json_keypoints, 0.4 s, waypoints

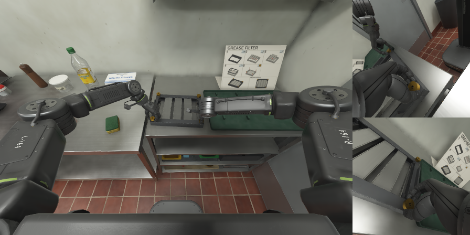R 538 -140 54, -9 3 -99, 95 -31 -10, 22, tips 11 21 105, 20 56 105, 5 56 106, -8 34 48, -18 34 44. L 552 135 53, 3 10 -99, 23 97 10, 23, tips 16 -21 105, 20 -55 105, 5 -56 104, -8 -34 48, -18 -34 43. Base. Head 0 50. Camera 131 1 574, 63 0 -77, 0 -100 0
{"right": {"points": [549.2, -144.2, 173.0, 517.9, -133.4, 55.8, 557.8, -146.5, 51.5], "thumb": [10.6, 21.1, 104.5], "index": [19.8, 55.9, 105.1], "middle": [4.9, 56.1, 105.6], "ring": [-8.0, 34.2, 48.2], "little": [-18.3, 34.0, 43.9]}, "left": {"points": [548.5, 123.3, 172.3, 556.9, 155.6, 55.1, 547.0, 114.4, 50.7], "thumb": [15.6, -20.6, 104.6], "index": [20.0, -55.3, 104.9], "middle": [5.1, -56.2, 104.1], "ring": [-8.5, -34.5, 47.8], "little": [-17.8, -33.9, 43.5]}, "base": [0.0, 0.0, 0.000], "head": [0.000, 0.880]}

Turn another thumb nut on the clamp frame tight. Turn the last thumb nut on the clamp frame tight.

{"right": {"points": [551.0, -137.8, 175.7, 513.2, -142.2, 59.1, 563.0, -137.0, 53.7], "thumb": [11.8, 16.7, 104.2], "index": [19.8, 62.0, 105.0], "middle": [4.9, 62.3, 105.5], "ring": [-8.1, 33.7, 49.8], "little": [-18.2, 33.5, 44.5]}, "left": {"points": [554.9, 120.9, 175.1, 547.9, 158.8, 58.6, 557.2, 109.4, 53.0], "thumb": [14.3, -16.9, 103.6], "index": [20.0, -61.7, 104.9], "middle": [5.1, -62.1, 104.1], "ring": [-8.5, -34.1, 49.2], "little": [-17.6, -33.3, 44.5]}, "base": [0.1, -0.2, 0.000]}
